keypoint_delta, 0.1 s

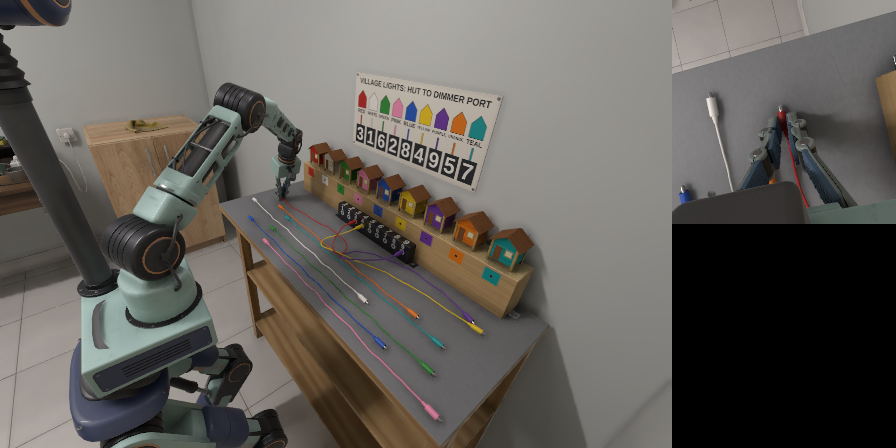R -207 575 1129, -21 94 26, 78 0 62, 11. Base. Camera 598, 1 53 85, 100 -2 0

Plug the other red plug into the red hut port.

R498488498512500509496500495 B500500500
